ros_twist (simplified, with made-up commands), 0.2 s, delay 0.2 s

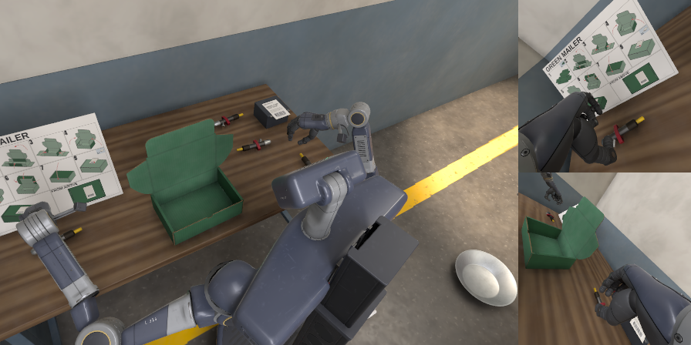R 352 -357 205, 30 17 -94, 81 47 34, 22, tips 14 29 124, 21 65 125, 4 66 125, -12 65 121, -27 68 109. L 635 407 126, 13 -3 -99, -98 14 -13, 28, tips 16 -17 106, 16 -76 107, 6 -43 75, -10 -40 65, -21 -40 59. Base. Camera -138 461 1085, 40 -52 -75, -72 -69 9

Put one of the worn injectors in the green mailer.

right_twist: {linear: {x: 0.000, y: 0.000, z: 0.000}, angular: {x: 0.00, y: 0.00, z: 0.00}}
right_gripper: {position: 0.021}
right_thumb: {thumb_x: 0.000, thumb_y: 0.000, thumb_z: 0.000}
right_index: {index_x: 0.000, index_y: 0.000, index_z: 0.000}
right_middle: {middle_x: 0.000, middle_y: 0.000, middle_z: 0.000}
right_ring: {ring_x: 0.000, ring_y: 0.000, ring_z: 0.000}
right_little: {little_x: 0.000, little_y: 0.000, little_z: 0.000}
left_twist: {linear: {x: 0.056, y: 0.074, z: -0.052}, angular: {x: 0.05, y: 0.13, z: 0.09}}
left_gripper: {position: 0.027}
left_thumb: {thumb_x: 0.000, thumb_y: 0.000, thumb_z: 0.000}
left_index: {index_x: 0.000, index_y: 0.000, index_z: 0.000}
left_middle: {middle_x: 0.000, middle_y: 0.000, middle_z: 0.000}
left_ring: {ring_x: 0.000, ring_y: 0.000, ring_z: 0.000}
left_little: {little_x: 0.000, little_y: 0.000, little_z: 0.000}
cmd_vel: {linear: {x: 0.000, y: 0.000}, angular: {z: 0.00}}
